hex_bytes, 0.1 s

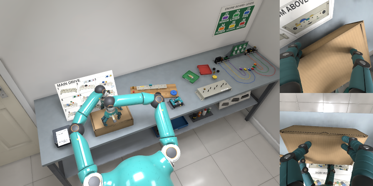R -180 1219 795, -4 100 9, -89 1 -46, 80, tips 0 -49 145, 12 48 147, -12 48 146. L -199 1260 929, 23 97 8, 96 -21 -18, 126, tips 0 74 146, 12 -73 146, -12 -74 146. Base. Camera 1345, 1 76 65, 100 -1 0

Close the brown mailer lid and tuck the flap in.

7E57F88598008008005E080080080080080080080080080080080080080080080015980080080080080080080080680E800800800
